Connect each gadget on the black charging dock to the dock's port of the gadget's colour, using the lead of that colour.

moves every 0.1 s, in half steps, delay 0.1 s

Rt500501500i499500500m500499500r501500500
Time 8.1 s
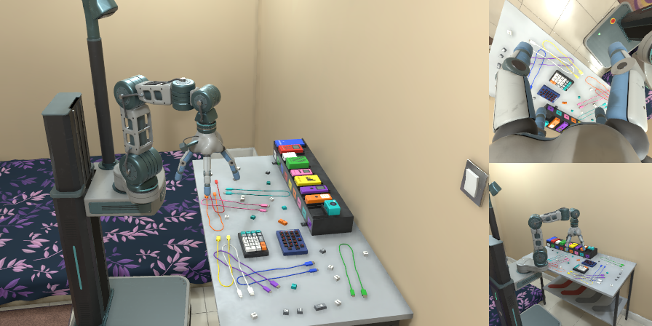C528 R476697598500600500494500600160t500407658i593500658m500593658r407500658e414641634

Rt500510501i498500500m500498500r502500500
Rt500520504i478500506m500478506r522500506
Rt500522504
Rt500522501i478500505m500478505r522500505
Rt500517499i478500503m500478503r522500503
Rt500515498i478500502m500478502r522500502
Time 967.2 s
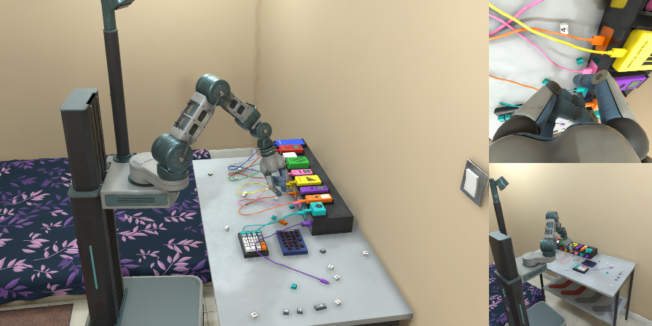C528 R541761679530593480576464446000t500521628i520500658m500481595r480500657e478651668

R475524450507554510500
R478520455508548507500
R485516463507538506500
R488512474506526504500
R494506487503514501500
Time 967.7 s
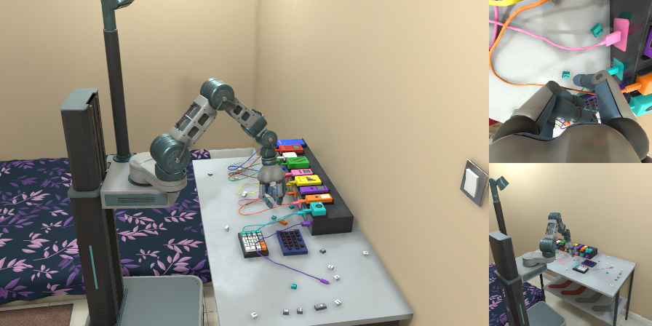C528 R535767668513596477548473417000t500521628i520500658m500481595r480500657e481653663

hold
hold
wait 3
Ri503500500r498500500
hold
Ri502500500r498500500
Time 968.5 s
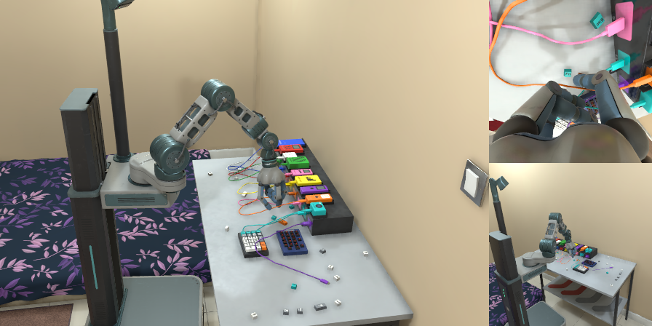C528 R535767667512597477545474415000t500521628i521500658m500481595r480500657e481653663

hold
hold
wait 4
R494502505494490496500
R485506511486480493500
R481508515482474489500
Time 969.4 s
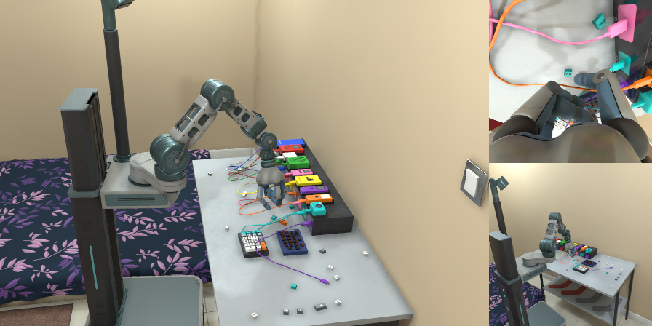C528 R533768668516595474551469419000t500521628i522500658m500481595r478500658e479653665

R481508515481472487500
R480508514482472484500
R478508514482472484500
R479510512482472484500
R483512510484474483500
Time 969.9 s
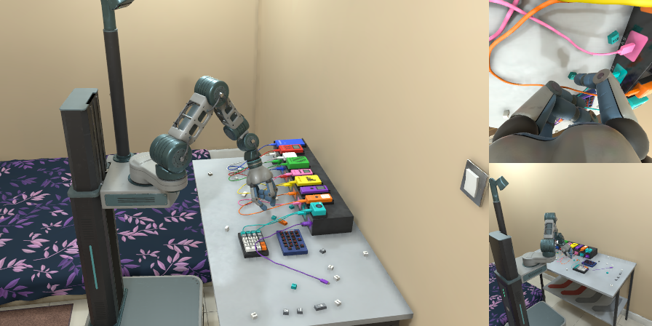C528 R529770671537586465563449441000t500521628i522500658m500481595r478500658e474654676

R486520508491482489500
R492526506495492494500
R498532501499498498500
R504532498
R511520491
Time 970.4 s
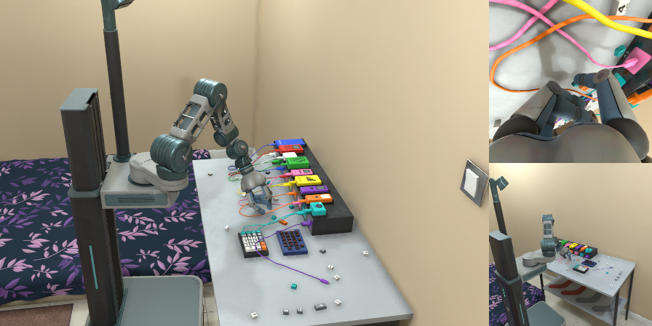C528 R527777672545582465565443449000t500521628i522500658m500481595r478500657e474659682

R519508485
R524502480
R526500480
R524500480
R519500483
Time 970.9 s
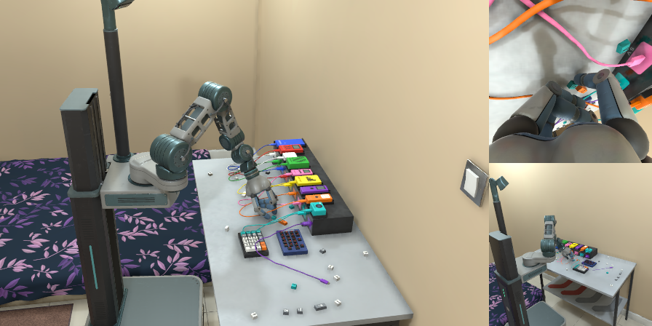C528 R533778668544582465565443449000t500521628i522500658m500481595r478500657e477660680

R511500491
hold
hold
R500500500
Ri492500500r508500500
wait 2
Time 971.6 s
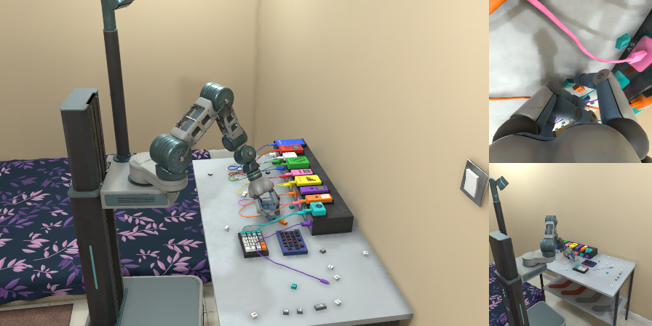C528 R535778666545582465565443449000t500521628i519500658m500481595r481500658e479661678

hold
Ri497500499r503500500
Ri495500498r504500499
Ri493500497r506500498
Ri492500497
Ri491500496r507500497
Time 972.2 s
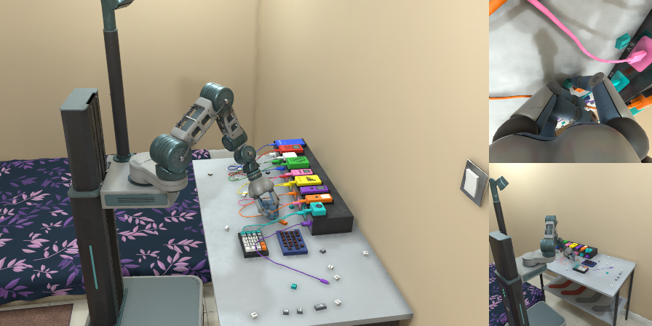C528 R535778666545582465565443449000t500521628i515500658m500481595r486500658e479661678

Rr508500496
hold
hold
R490498507
R481494515
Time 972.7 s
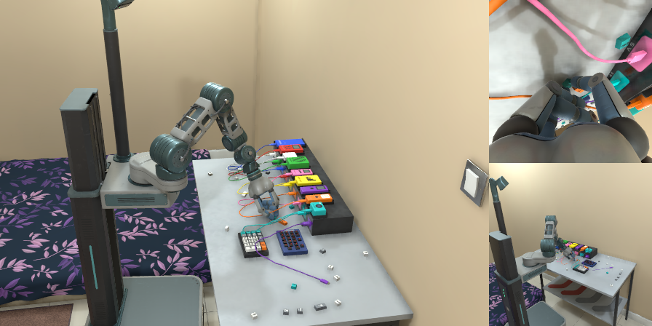C528 R534778667545582465565443449000t500521628i514500658m500481595r486500658e479660678

R470494522
R462498524500498500500e471498513
R457500517500492500500
R454500510500486500500
R452500506500484500500
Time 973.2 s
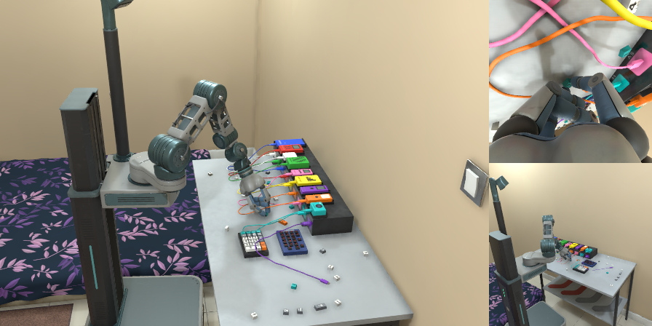C528 R524777671547582467567443453000t500521628i514500658m500481595r486500658e471658681

R454502505500486500500
R467502504500490500500
R481506502
R492504501499498503500
R498502501
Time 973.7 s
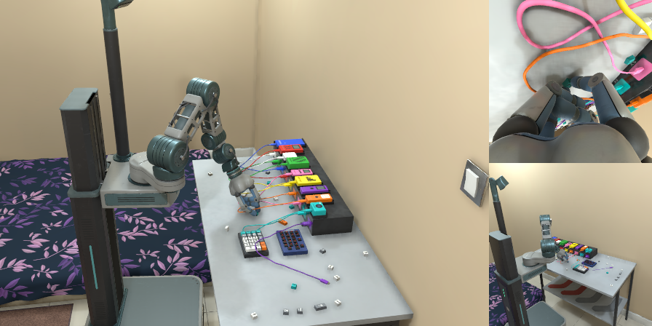C528 R517778672549582471571443458000t500521628i514500658m500481595r486500658e466657683

hold
hold
R500500500i507500500r493500500
Ri508500500r492500500
Ri508500500r492500500
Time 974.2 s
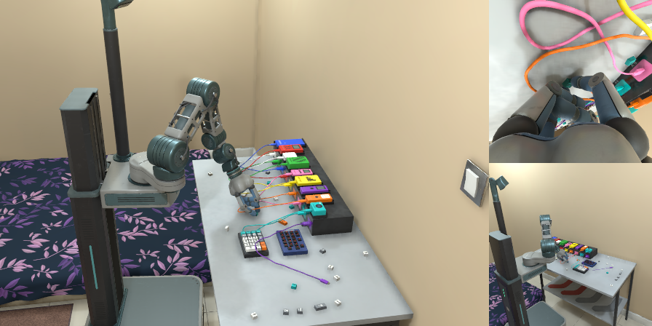C528 R517778673549582471571443458000t500521628i518500658m500481595r482500658e466657683

Ri507500500r493500500
Ri502500500r498500500
hold
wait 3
R498486501504500505500
R497470503508500514500
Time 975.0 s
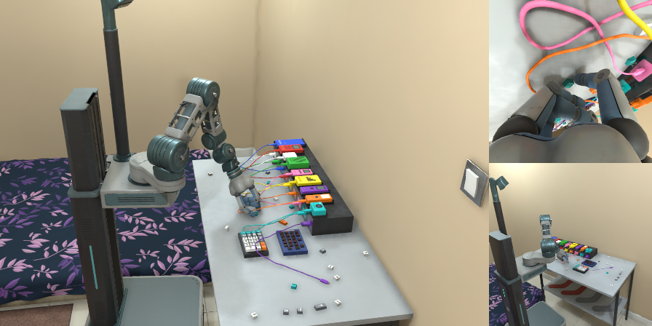C528 R516778673548583471571444458000t500521628i522500658m500481595r478500658e466656681

R496458502512500521500
R496454502513500523500
R497460503511500519500
R497470503508500514500
hold
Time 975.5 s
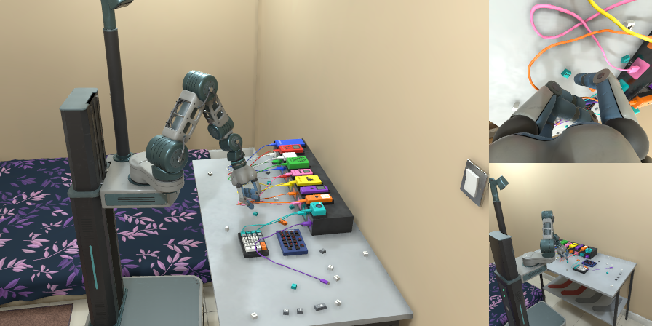C528 R515768674535591479579459454000t500521628i522500658m500481595r478500658e465646668

R500496500
hold
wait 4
Ri508500499r492500499
Ri510500500r490500500
Ri510500500r490500500
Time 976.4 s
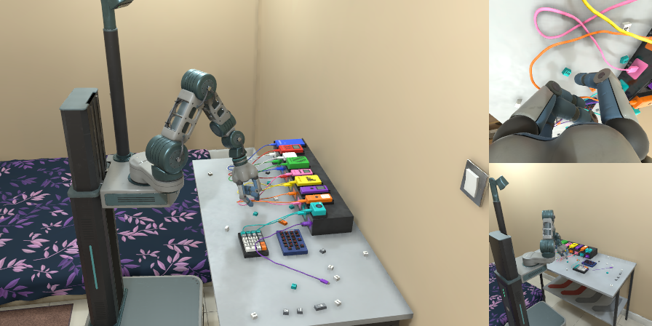C528 R515766674532593481580462453000t500521628i527500657m500481595r473500657e464645666

Ri513500501r487500501
Ri513500501r487500501
Ri513500501r486500501
Ri513500500r486500500
Ri513500500r486500500
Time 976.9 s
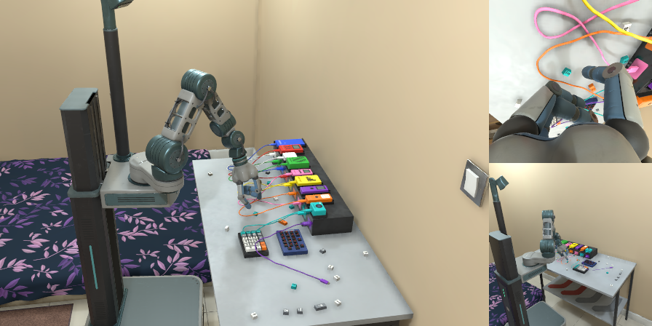C528 R515766674532593481580462453000t500521628i544500659m500481595r455500659e464645666

Ri513500499r487500499
hold
hold
hold
Ri489500500r512500500
Ri490500503r510500503
